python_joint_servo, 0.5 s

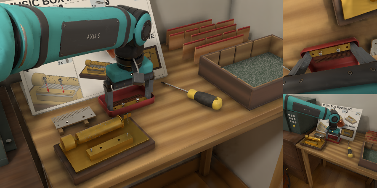R joints -12 20 88 5 70 -57, 832 198 18, 3 7 -100, -92 39 0, 104. Camera 306 -272 524, 64 52 -56, 62 -78 -2
arm.servo_j([-0.209, 0.342, 1.529, 0.087, 1.224, -0.987])
arm.gripper.move(0.104)

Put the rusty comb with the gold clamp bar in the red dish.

arm.servo_j([-0.209, 0.343, 1.528, 0.086, 1.225, -0.986])
arm.gripper.move(0.110)
